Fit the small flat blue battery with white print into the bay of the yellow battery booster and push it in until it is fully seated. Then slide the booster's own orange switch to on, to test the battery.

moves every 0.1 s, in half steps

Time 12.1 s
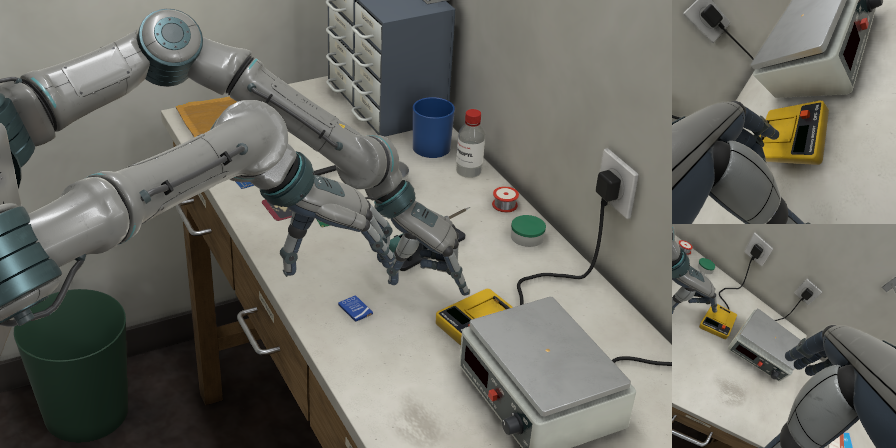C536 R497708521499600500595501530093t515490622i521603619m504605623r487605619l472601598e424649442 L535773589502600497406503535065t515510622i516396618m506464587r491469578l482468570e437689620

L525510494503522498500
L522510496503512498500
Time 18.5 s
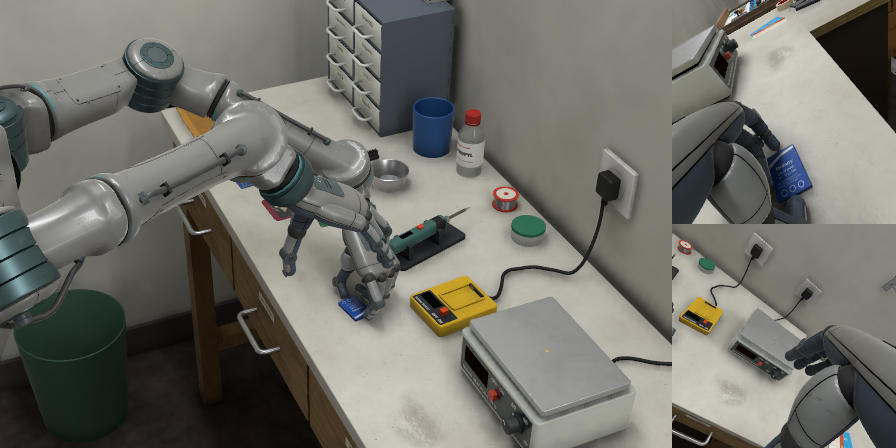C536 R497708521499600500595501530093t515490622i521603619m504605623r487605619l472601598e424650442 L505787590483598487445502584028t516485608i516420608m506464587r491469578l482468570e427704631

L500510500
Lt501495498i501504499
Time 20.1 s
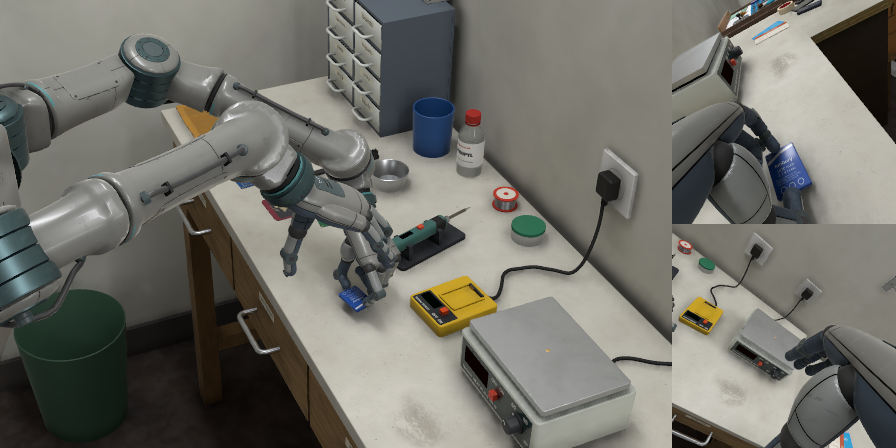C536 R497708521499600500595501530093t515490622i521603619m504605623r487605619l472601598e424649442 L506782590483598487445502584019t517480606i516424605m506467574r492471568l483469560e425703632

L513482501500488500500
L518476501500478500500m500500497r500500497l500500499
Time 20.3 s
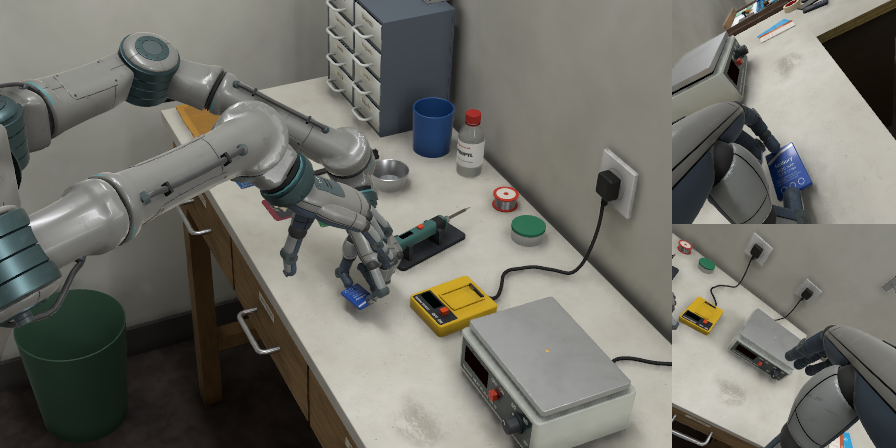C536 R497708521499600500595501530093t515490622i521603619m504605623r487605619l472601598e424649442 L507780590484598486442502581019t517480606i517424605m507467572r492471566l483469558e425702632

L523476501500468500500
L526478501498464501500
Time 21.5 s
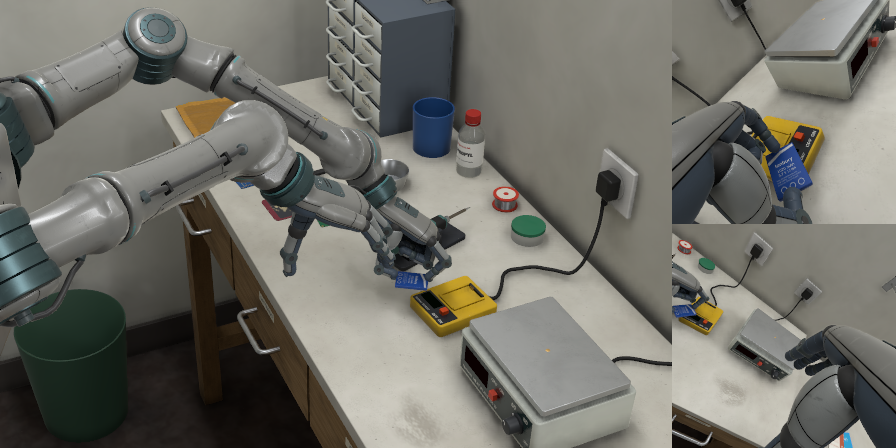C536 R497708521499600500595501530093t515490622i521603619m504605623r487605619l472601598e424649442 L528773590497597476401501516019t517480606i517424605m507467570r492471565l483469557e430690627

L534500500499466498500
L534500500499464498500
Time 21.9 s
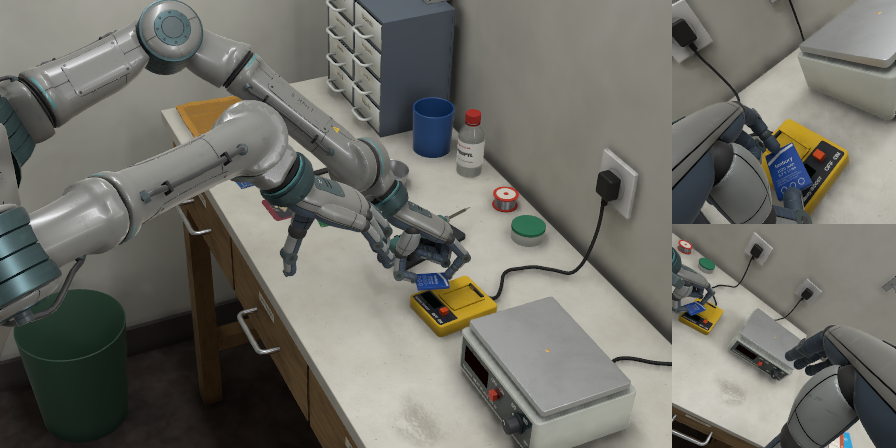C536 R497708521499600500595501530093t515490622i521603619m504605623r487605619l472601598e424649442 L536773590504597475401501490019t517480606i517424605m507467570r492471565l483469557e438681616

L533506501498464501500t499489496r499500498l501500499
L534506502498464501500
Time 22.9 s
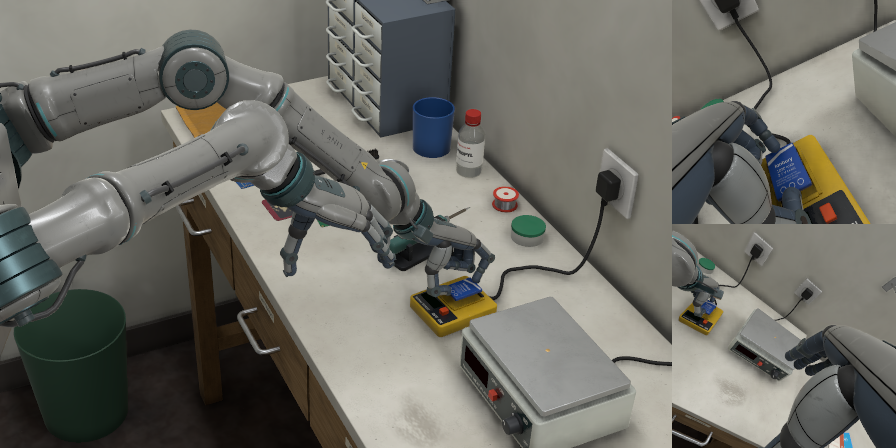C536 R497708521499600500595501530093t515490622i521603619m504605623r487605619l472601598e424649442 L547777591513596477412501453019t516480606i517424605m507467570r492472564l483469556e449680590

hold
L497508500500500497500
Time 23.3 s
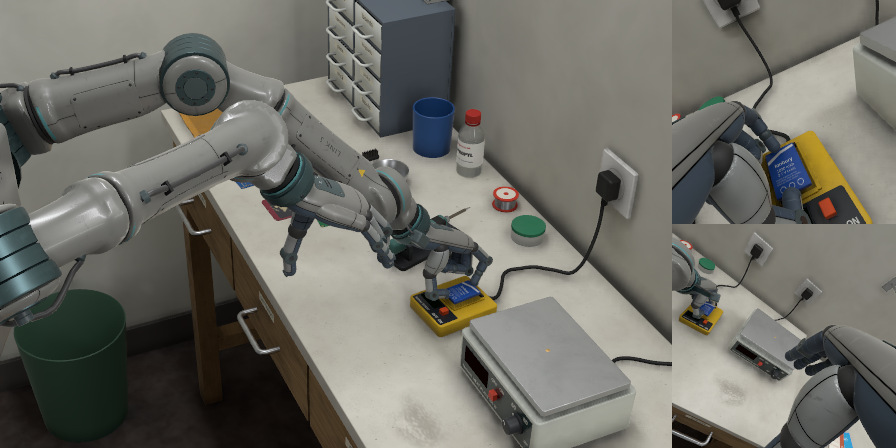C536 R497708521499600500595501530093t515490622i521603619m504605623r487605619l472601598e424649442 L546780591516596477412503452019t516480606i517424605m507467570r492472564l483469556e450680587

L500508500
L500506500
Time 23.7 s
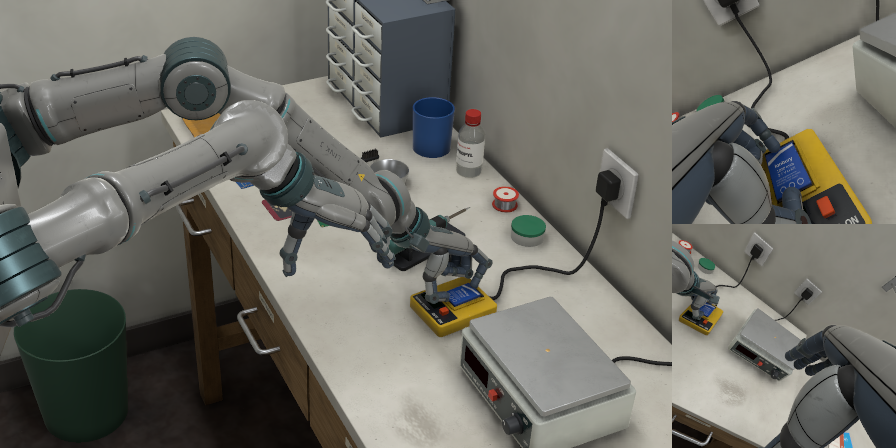C536 R497708521499600500595501530093t515490622i521603619m504605623r487605619l472601598e424649442 L547781591516596477412503452019t516480606i517424605m507467570r492472564l483469556e450681586

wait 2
L500502500t500495499i501506498
L500500500t501500500i500500501r500500499l500501500
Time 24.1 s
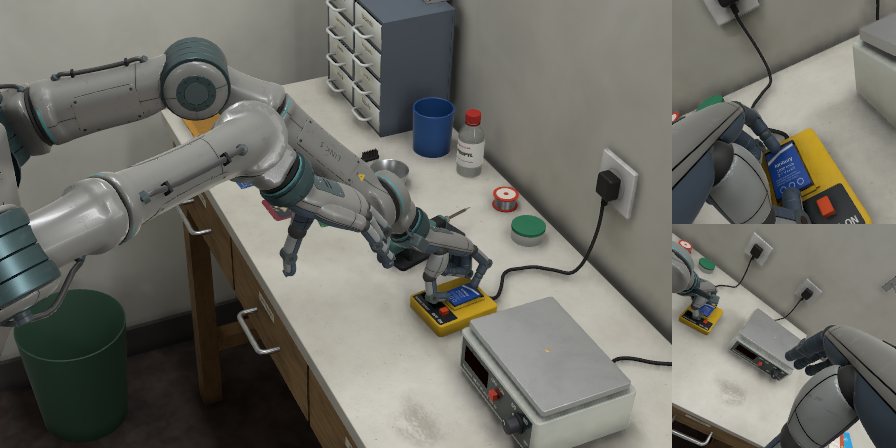C536 R497708521499600500595501530093t515490622i521603619m504605623r487605619l472601598e424649442 L547781591516596477412503452019t516480606i517424605m507467570r492472564l483469556e450681586

L500494500t500502501i500498500r500500499l499500500
L500488500t499505502i499495502r500500501l500499500
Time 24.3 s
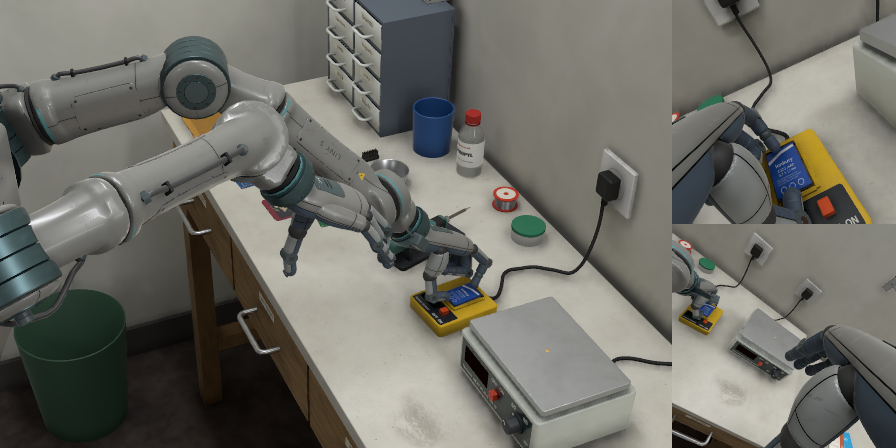C536 R497708521499600500595501530093t515490622i521603619m504605623r487605619l472601598e424649442 L547780591516596477412503452021t516481607i517423606m507467570r492472564l482469556e450681586

L508484504503500500500t499506502i499495503m500500504r500500503l501500502
L517484510508500501500m500499510r500501505l501500508
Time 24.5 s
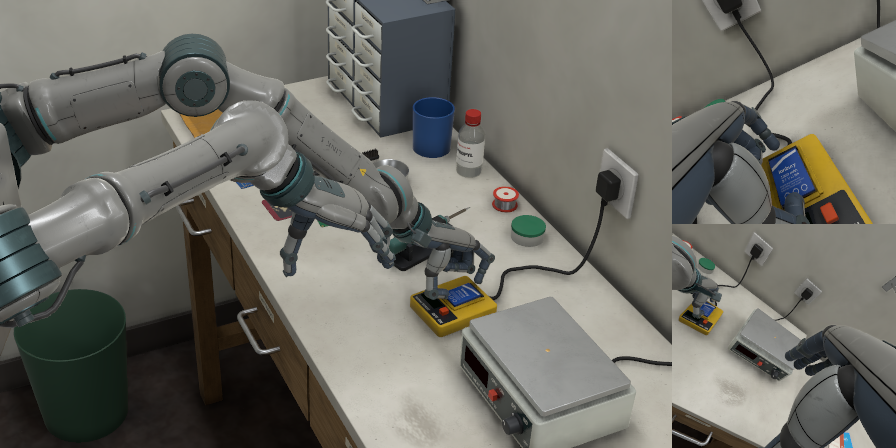C536 R497708521499600500595501530093t515490622i521603619m504605623r487605619l472601598e424649442 L548778591516597479412504452027t516485608i516419608m507467572r492472566l483469557e450680587

L527488513518500504500m500498511r500499508l500500506
L534490512528498504500m500497510l500499509
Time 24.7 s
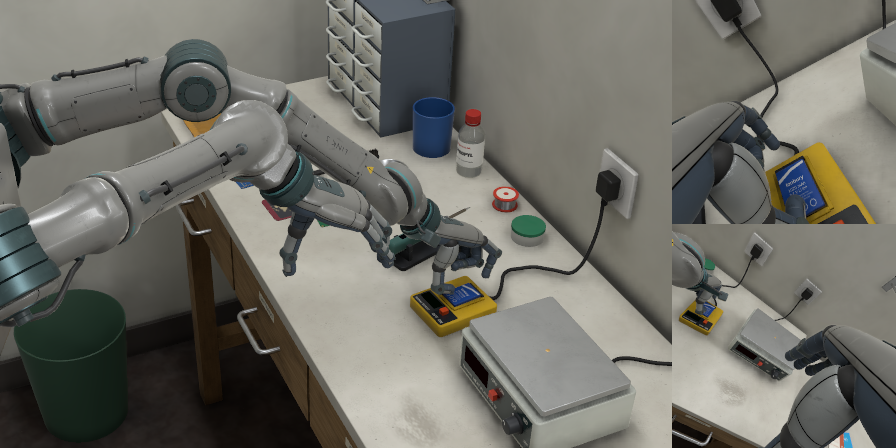C536 R497708521499600500595501530093t515490622i521603619m504605623r487605619l472601598e424649442 L551777593514598487412506452029t516486608i516419609m507466580r492472571l482469562e450682586

L531494509527498503500m500498507r499499504l500499505
L524496505520498500500m500498505r499498505l500499506
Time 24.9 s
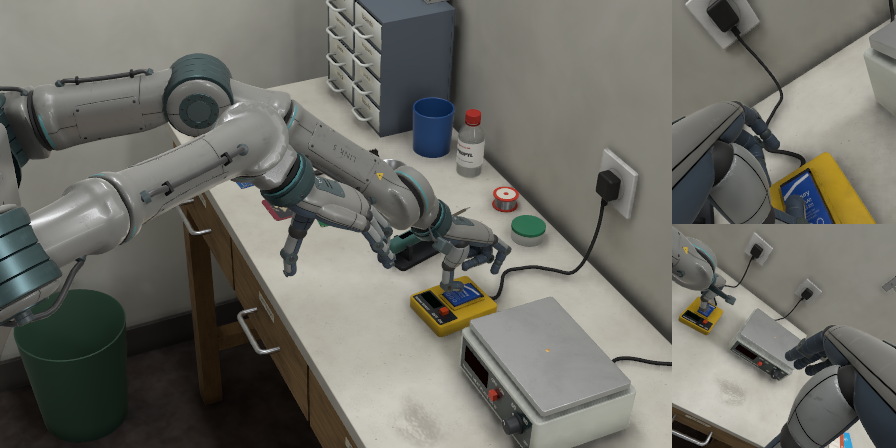C536 R497708521499600500595501530093t515490622i521603619m504605623r487605619l472601598e424649442 L554776594513599497413510452029t516486608i516419609m507465585r492471574l482469566e452686582

L511498505510498500500r499498504
Lr500499502l500499504
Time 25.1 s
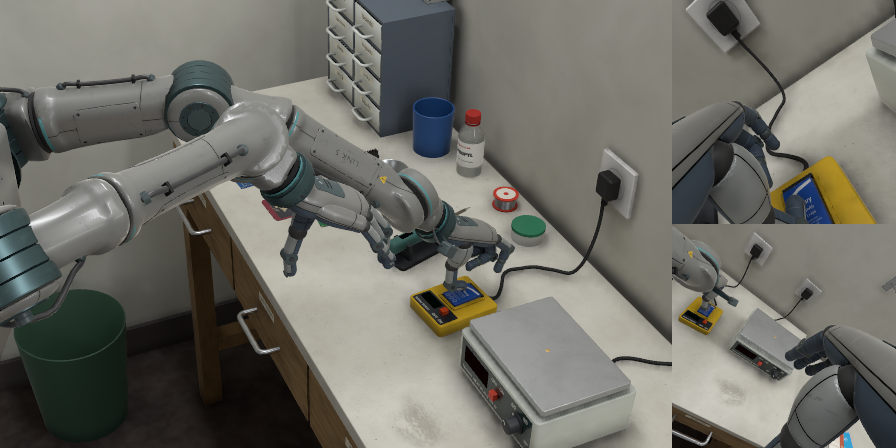C536 R497708521499600500595501530093t515490622i521603619m504605623r487605619l472601598e424649442 L555776595513599499413511452030t516486608i516419609m507464586r491469577l482468569e452687581

Lr500499501
hold
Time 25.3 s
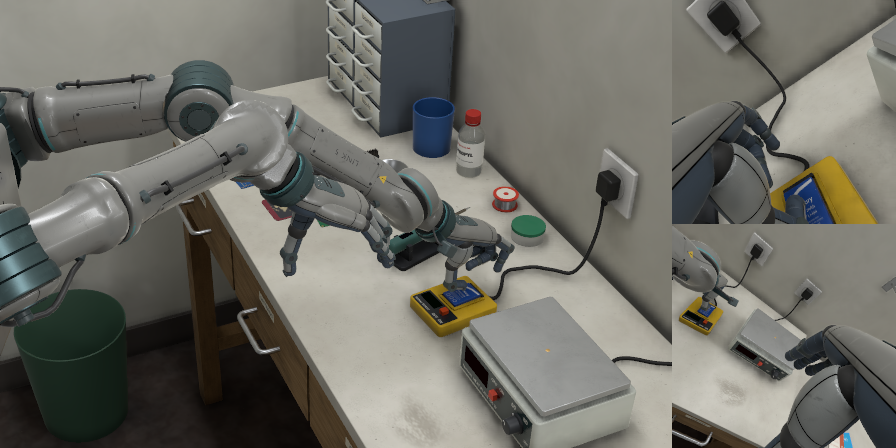C536 R497708521499600500595501530093t515490622i521603619m504605623r487605619l472601598e424649442 L555776595513599499413511452030t516486608i516419609m507464587r491469578l482468570e452687581

L502502499
L502510499501500502500
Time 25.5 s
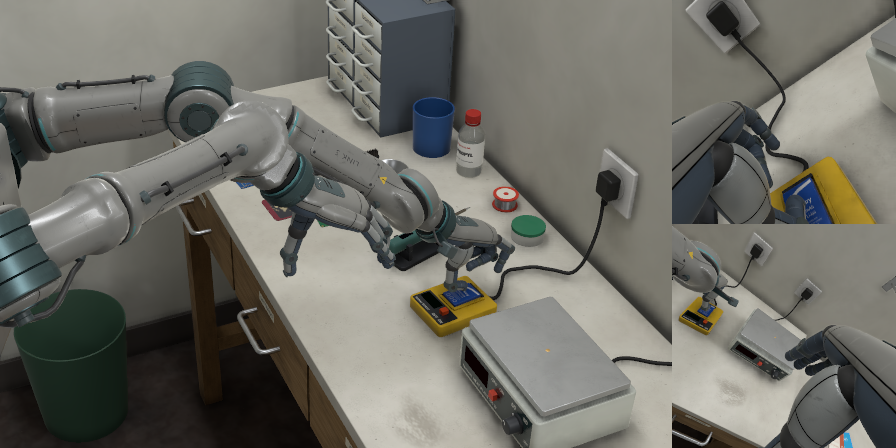C536 R497708521499600500595501530093t515490622i521603619m504605623r487605619l472601598e424649442 L555776595513599499413511452030t516486608i516419609m507464587r491468578l482468570e452688581

L503520500
L501526502
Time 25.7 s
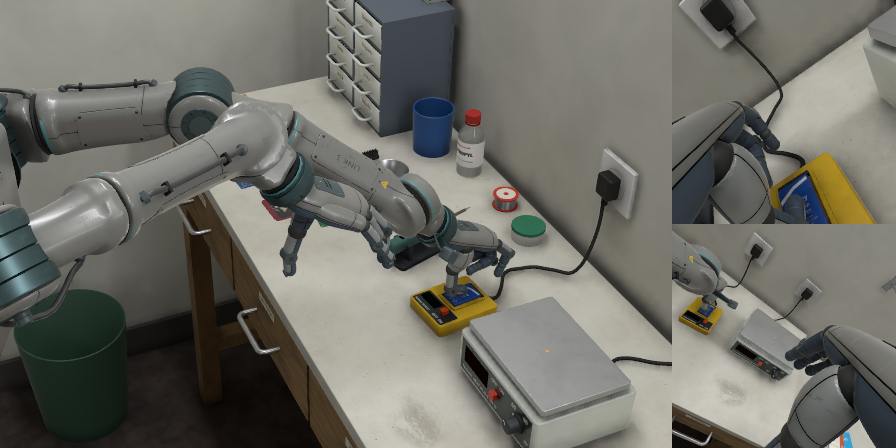C536 R497708521499600500595501530093t515490622i521603619m504605623r487605619l472601598e424649442 L555779595513599500413511452030t516486608i516419609m507464587r491468578l482468570e452690581

L500524500
L499530498500500503500
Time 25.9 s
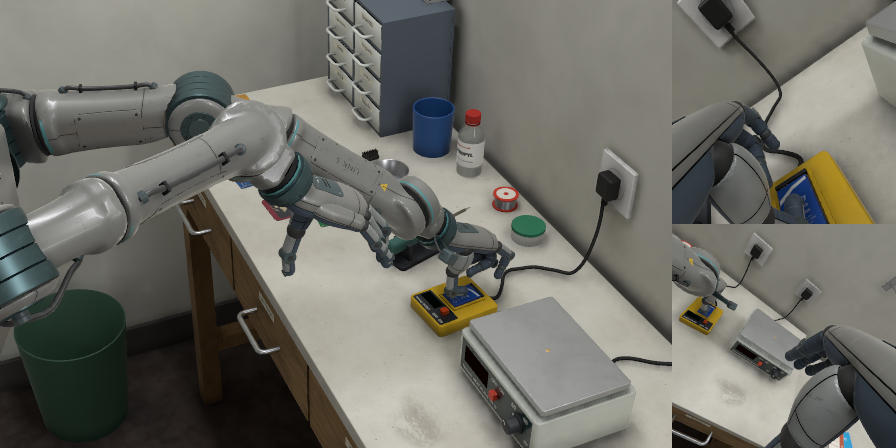C536 R497708520500600500595500530093t515490622i521603619m504605623r487605619l472601598e424649442 L555779595513599500413511452029t515485607i516419609m507464587r491468578l482468570e452692581

L500538500498500504500
L500538503
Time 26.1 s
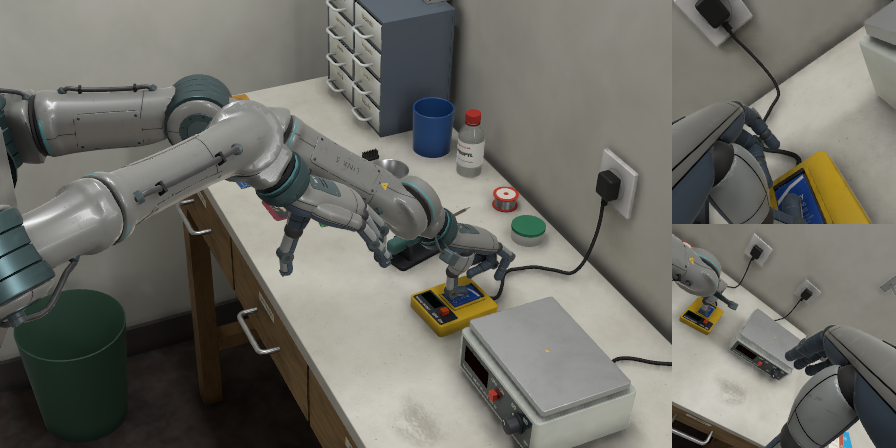C536 R496707520500600500595500530093t515490622i521603619m504605623r487605619l472601598e424649442 L555780594512599499413510452028t514484607i516419609m507464587r491468578l482468570e452694582

Lt502503502
hold
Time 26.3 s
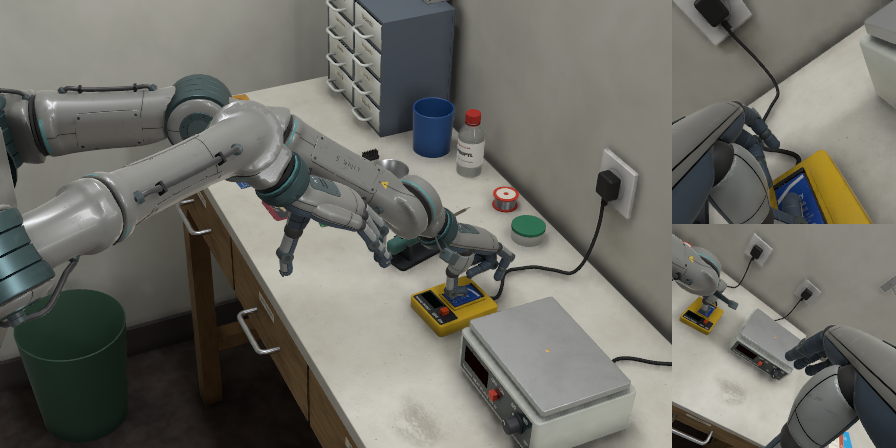C536 R496708520500600500595500530093t515490622i521603619m504605623r487605619l472601598e424649442 L555780594511599498413509452028t514484607i516419609m507464587r491468578l482468570e452694582

Lt502505503
L500532503
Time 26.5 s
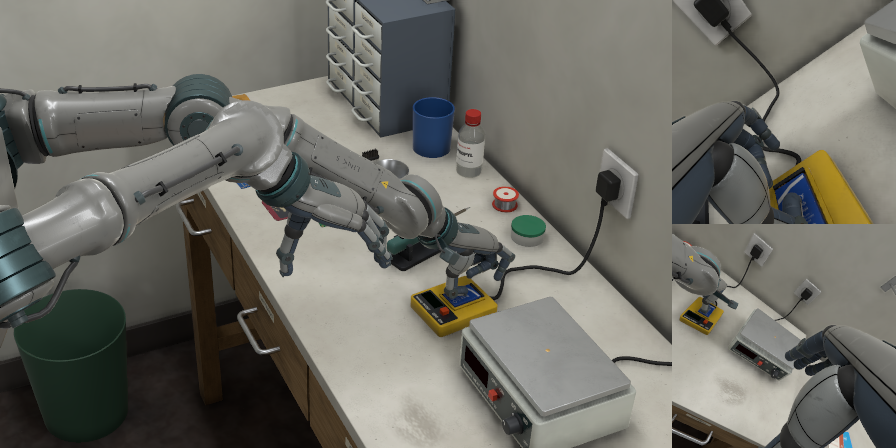C536 R496708520500600500595500530093t515490622i521603619m504605623r487605619l472601598e424649442 L555780594511599498413509452028t515484607i516419609m507464587r491468578l482468570e452694583

L500506503502500499500t502506503
L500480503503500498500e500466493
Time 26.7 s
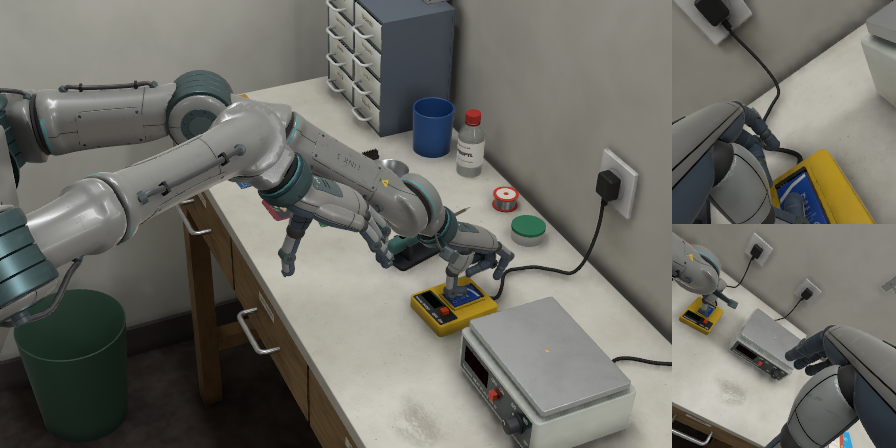C536 R497708521499600500595501530093t515490622i521603619m504605623r487605619l472601598e424649442 L555779595511599499413509452030t516486609i516419609m507464587r491468578l482468570e452692582

L503476500504500495500t501506502e499472496
Lt500501500e498486497
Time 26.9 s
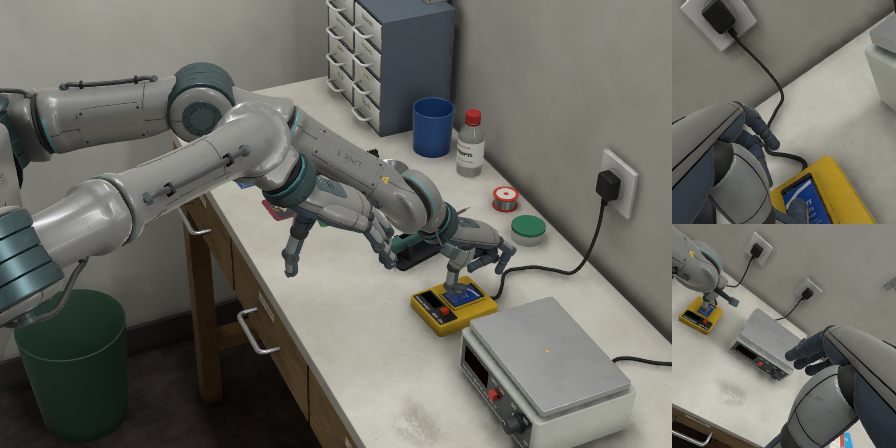C536 R498708521499600500595501530093t515490622i521603619m504605623r487605619l472601598e424649442 L555777595512599500413511452034t517490610i516419609m507464587r491468578l482468570e452689582

L497494500t499498499
Lt499497499
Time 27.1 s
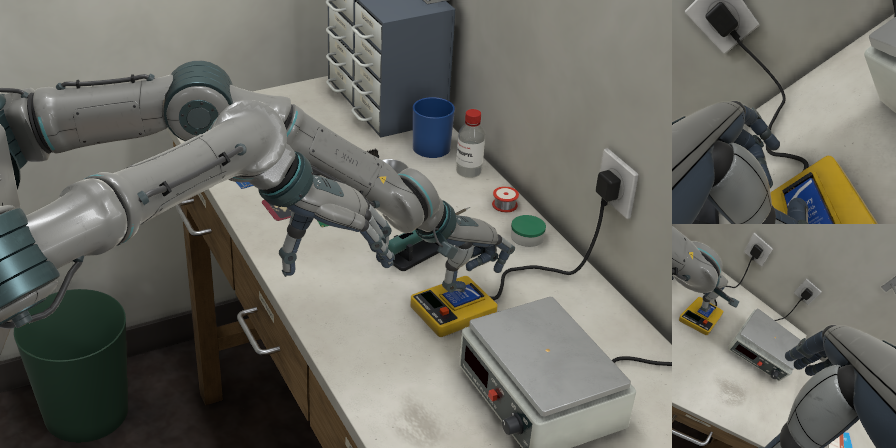C536 R497708521499600500595501530093t515490622i521603619m504605623r487605619l472601598e424649442 L555776595513599500413511452032t516488609i516419609m507464587r491468578l482468570e452688582

L503502500500502500500t500493497i501504496
L499500496501512504500t500496499i500504499m500500499
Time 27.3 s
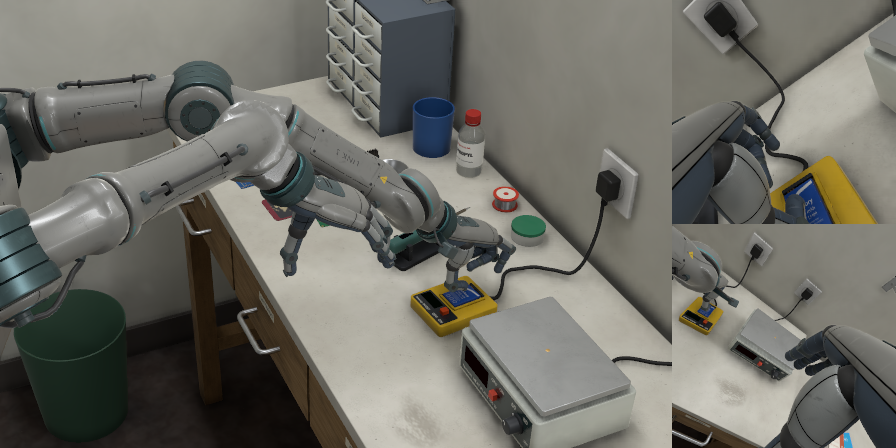C536 R497708521499600500595501530093t515490622i521603619m504605623r487605619l472601598e424649442 L555776594512599500412511454027t516484608i516421607m507464587r491468578l482468570e452688582

L494496492503524508500t500496498i500503497m499500500
L493492490505530511500t500497499i500503498
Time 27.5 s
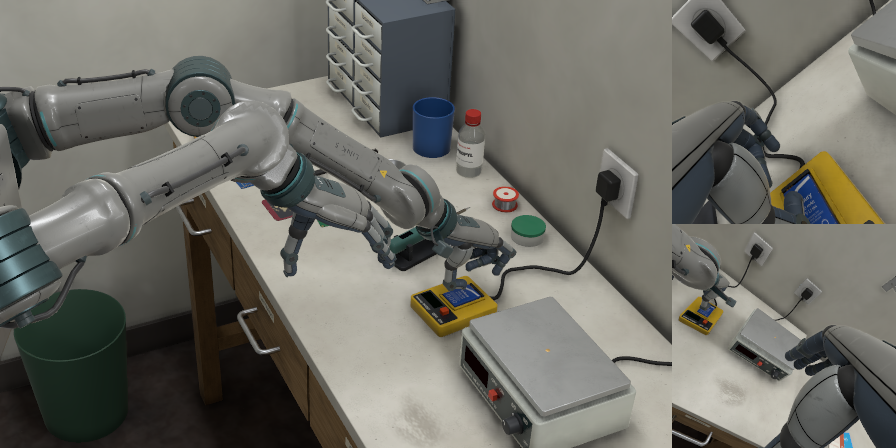C536 R497708521499600500595501530093t515490622i521603619m504605623r487605619l472601598e424649442 L554776594509600501407508464024t516483607i516423606m506464586r491468578l482468570e451688585

L492494489507534510500t500498499i500500499m500500501
L492496489507536510500i500499500
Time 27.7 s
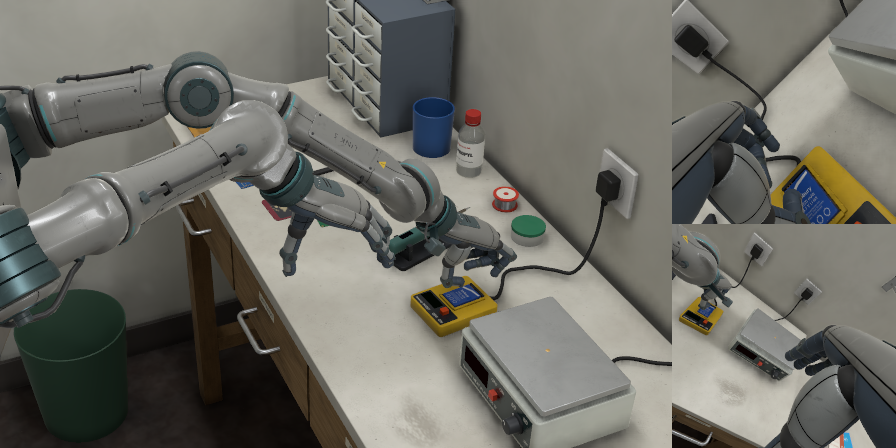C536 R497708521499600500595501530093t515490622i521603619m504605623r487605619l472601598e424649442 L553775592505600503403506476023t516481606i516423605m506464587r491468578l482468570e451687589

L492498486507536510500i500499500
L491498487510536510500
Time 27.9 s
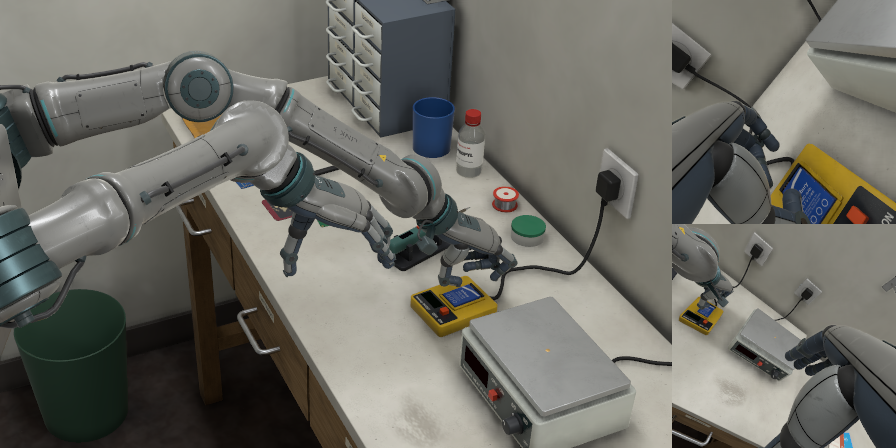C536 R497708521499600500595501530093t515490622i521603619m504605623r487605619l472601598e424649442 L552775591502600506401502490023t516481606i516422605m506464587r491468578l482468570e450688593

L489500485509536508500
L489500485509536508500
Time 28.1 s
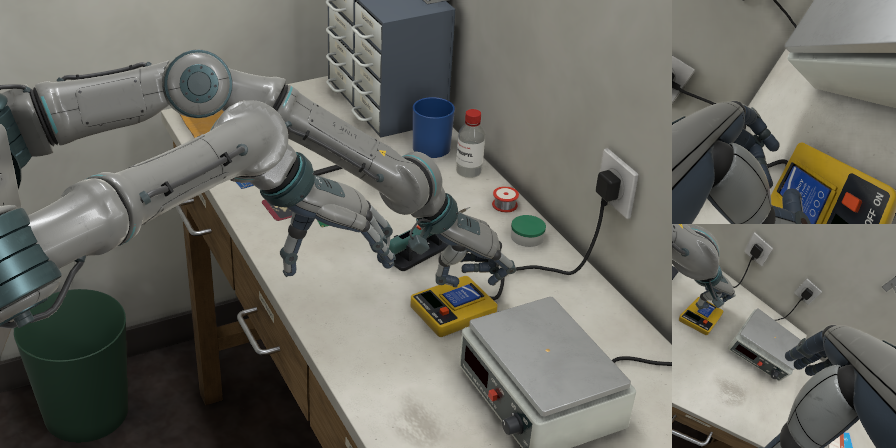C536 R497708521499600500595501530093t515490622i521603619m504605623r487605619l472601598e424649442 L551775590499600509400499503023t516481606i516422605m506464587r491468578l482468570e449689596

L489502488510536507500
L489502488512536506500
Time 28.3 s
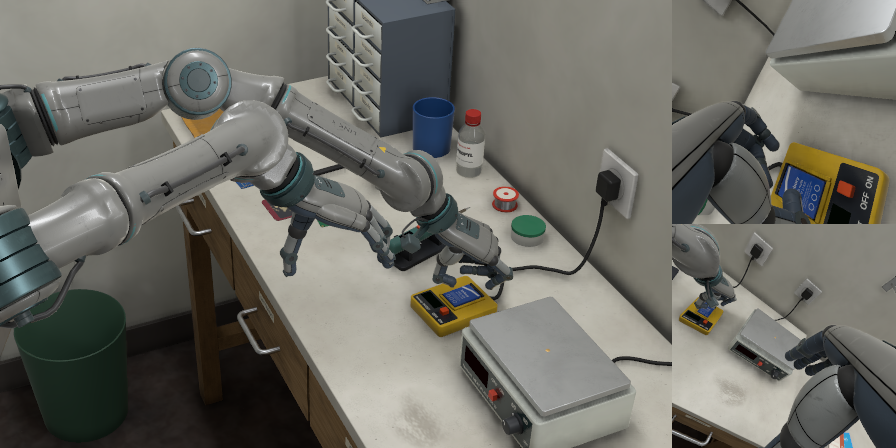C536 R497708521499600500595501530093t515490622i521603619m504605623r487605619l472601598e424649442 L550775589498599514402496517023t516481606i516422605m506464587r491468578l482468570e449690598

L489504485512536506500
L489504485512536506500
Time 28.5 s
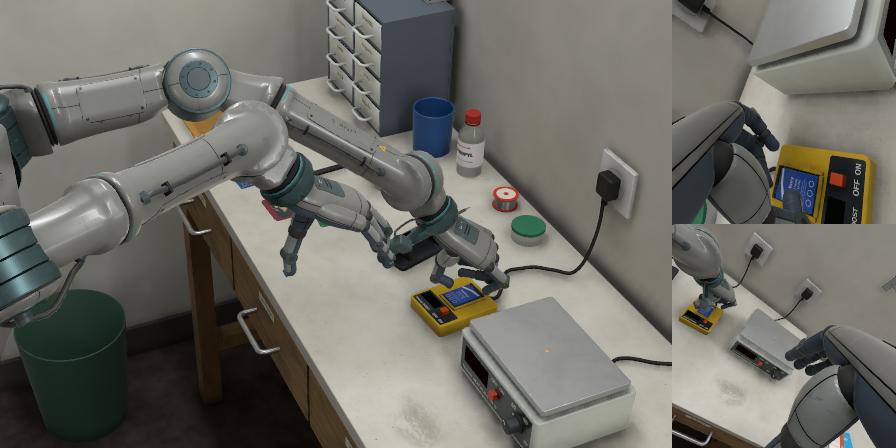C536 R497708521499600500595501530093t515490622i521603619m504605623r487605619l472601598e424649442 L548775587498598519405493530023t516481606i516422605m506464587r491468578l482468570e449691599

L489502485511534505500
L488504487512534503500
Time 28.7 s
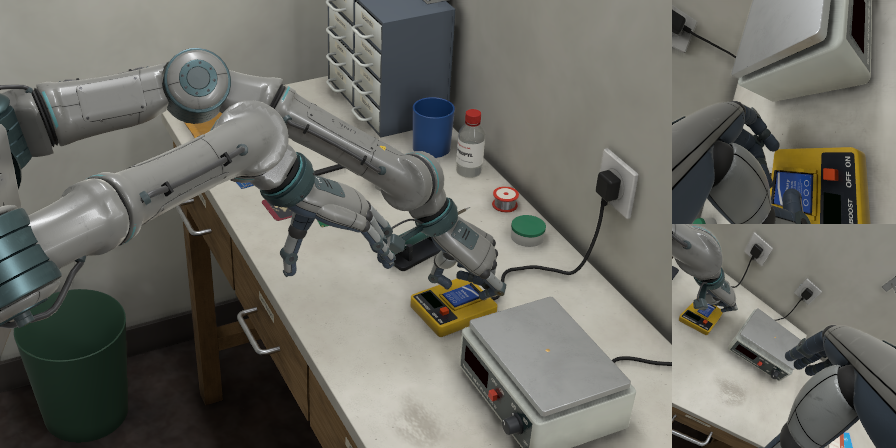C536 R497708521499600500595501530093t515490622i521603619m504605623r487605619l472601598e424649442 L547776586500597523410490542023t516481606i516422605m506464587r491468578l482468570e448692600

L488506487512536503500
L488506487512536503500
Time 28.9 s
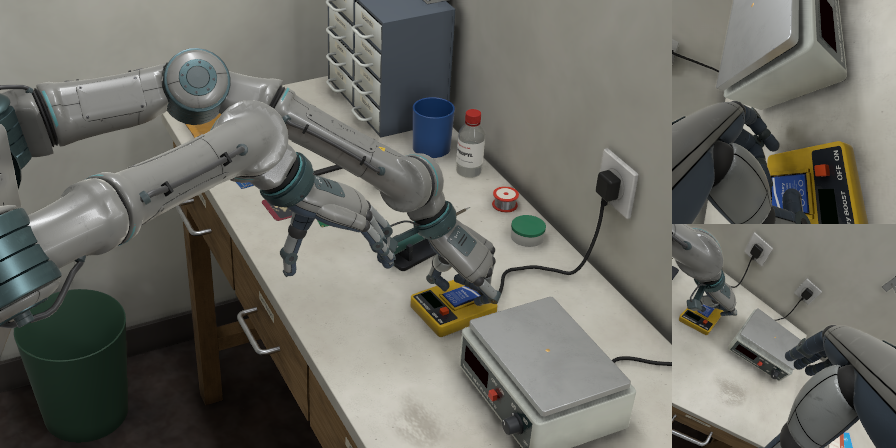C536 R497708521499600500595501530093t515490622i521603619m504605623r487605619l472601598e424649442 L546776584502596528417486554023t516481606i516422605m506464587r491468578l482468570e448693601

L488506487513534501500
L488506487513534501500
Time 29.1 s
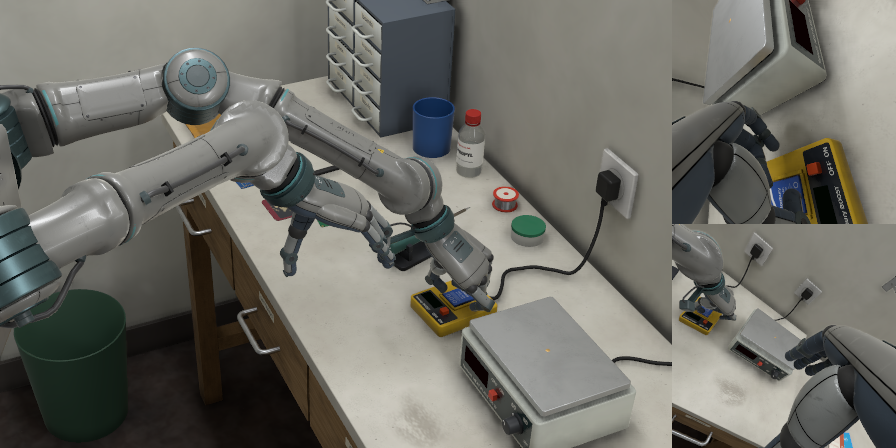C536 R497708521499600500595501530093t515490622i521603619m504605623r487605619l472601598e424649442 L545777583506594532425483563023t516481606i516422605m506464587r491468578l482468570e448693601

L488506487512536499500
L489508488513536498500
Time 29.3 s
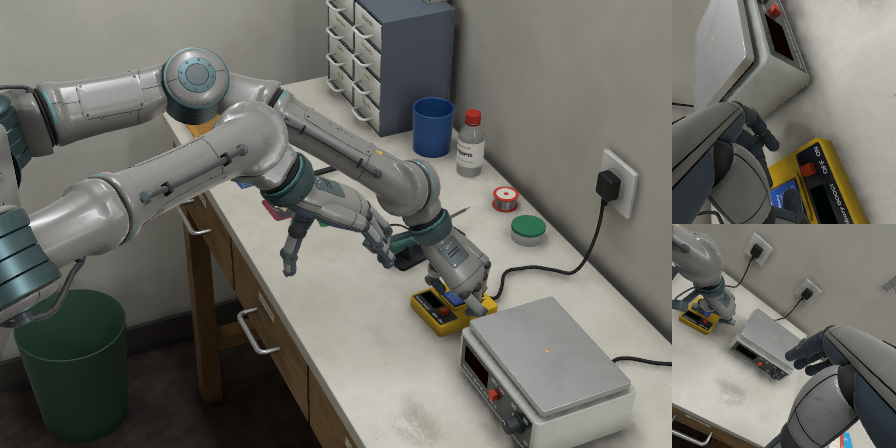C536 R497708521499600500595501530093t515490622i521603619m504605623r487605619l472601598e424649442 L544778582511593536434480572023t516481606i516422605m506464587r491468578l482468570e447693602

L489508488513534498500
L491508492509526498500
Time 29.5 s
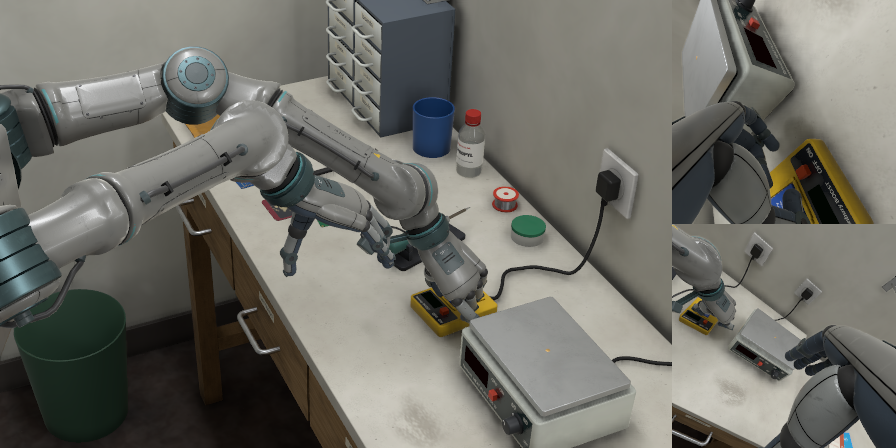C536 R497708521499600500595501530093t515490622i521603619m504605623r487605619l472601598e424649442 L543778581517591538443477579023t516481606i516422605m506464587r491468578l482468570e447693603

L492506493506520498500
L496504498504510499500
